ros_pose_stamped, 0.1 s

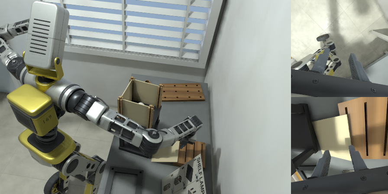R 331 -549 110, -10 26 -96, 41 -87 -28, 43. L 299 300 355, -1 0 -100, 86 -50 -1, 46. Base. Camera -444 -797 1245, 61 36 -70, 55 -83 5
right_pose: {position: {x: 0.3313, y: -0.5488, z: 0.1103}, orientation: {x: -0.967, y: -0.214, z: 0.021, w: 0.138}}
right_gripper: {position: 0.0429}
left_pose: {position: {x: 0.2992, y: 0.3001, z: 0.3552}, orientation: {x: -0.867, y: -0.499, z: 0.003, w: 0.002}}
left_gripper: {position: 0.0455}
base: {forward: 0.0000, left: 0.0000, turn_left: 0.000}

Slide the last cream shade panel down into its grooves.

right_pose: {position: {x: 0.3432, y: -0.5512, z: 0.0945}, orientation: {x: -0.972, y: -0.194, z: 0.029, w: 0.131}}
left_pose: {position: {x: 0.2992, y: 0.3002, z: 0.3552}, orientation: {x: -0.867, y: -0.499, z: 0.003, w: 0.002}}
